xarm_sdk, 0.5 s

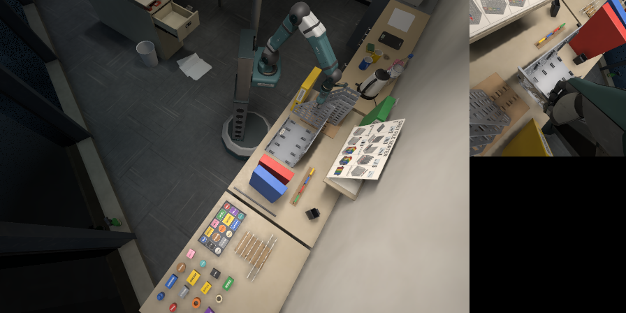R 410 -219 1146, 25 55 -80, -35 -72 -60, 0, tips 20 59 115, 23 71 99, 4 73 105. Base. Camera -101 -1117 2286, -1 37 -93, 100 9 3
arm.set_servo_cartesian([410.3, -219.0, 1145.6, -142.8, 0.9, -25.2])
arm.set_gripper_position(0)
arm.move_thumb(20.1, 59.5, 114.6)
arm.move_index(22.8, 71.2, 99.3)
arm.move_middle(4.4, 73.1, 105.3)
base.move(0.0, 0.0, 0.0)

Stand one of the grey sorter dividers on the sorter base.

arm.set_servo_cartesian([410.2, -218.9, 1087.2, -142.9, 0.7, -25.3])
arm.set_gripper_position(1)
arm.move_thumb(21.7, 67.2, 109.4)
arm.move_index(22.7, 69.4, 98.9)
arm.move_middle(4.5, 72.0, 105.3)
